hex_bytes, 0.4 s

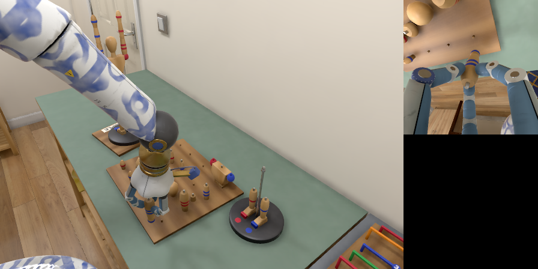R -128 525 478, -19 96 20, -30 13 -94, 19, tips 0 -17 146, 14 8 144, -18 7 146. Base. Camera 624, 0 56 83, 100 1 0

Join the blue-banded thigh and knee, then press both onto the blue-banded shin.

91B7A37517F281981EF90800800800800800800800800800800800800
